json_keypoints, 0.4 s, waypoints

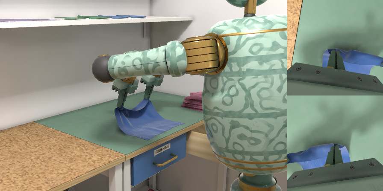R 622 -15 914, 33 7 -94, 19 -98 0, 2. L 587 162 913, 33 6 -94, 19 -98 0, 2. Base. Camera -604 985 1312, 76 -61 -24, -62 -78 0
{"right": {"points": [582.5, -22.7, 1027.2, 620.1, -3.9, 914.3, 624.4, -25.7, 914.2]}, "left": {"points": [547.1, 154.7, 1026.4, 588.9, 150.9, 913.4, 584.6, 172.9, 913.3]}, "base": [0.0, 0.0, 0.000]}

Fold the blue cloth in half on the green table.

{"right": {"points": [596.4, -20.0, 1035.0, 637.4, -0.8, 923.3, 641.7, -22.7, 923.3]}, "left": {"points": [560.3, 157.0, 1034.4, 605.8, 153.6, 922.8, 601.3, 177.2, 922.8]}}
